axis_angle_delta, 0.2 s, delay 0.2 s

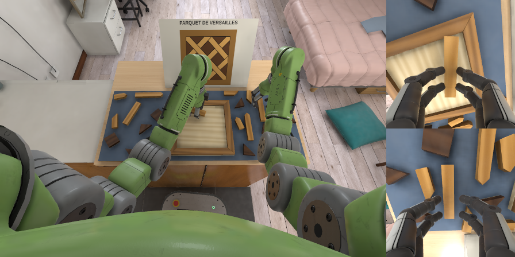R 584 -266 51, 0 0 -100, -8 100 0, 34, tips 18 -25 147, 18 25 147, -18 25 147, -18 -25 147. L 500 33 75, 2 0 -100, 97 -23 2, 19, tips 18 17 147, 18 -18 147, -18 -18 146, -18 18 146. Base. Head 5 64. Camera 95 5 737, 43 4 -90, 9 -100 0

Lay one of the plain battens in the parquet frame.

right position: 0.0 0.0 0.0; gripper: 3.4; thumb: 0.0 -0.1 0.0; index: 0.0 0.0 0.0; middle: 0.0 0.0 0.0; ring: 0.0 0.0 0.0
left position: -10.3 0.2 -0.3; rotation: 0.00 0.05 -1.00 22.2; gripper: 0.5; thumb: 0.0 -0.8 -0.3; index: 0.0 1.3 -0.4; middle: 0.0 1.3 -0.5; ring: 0.0 -1.3 -0.5
base: 0.0 0.0 0.0
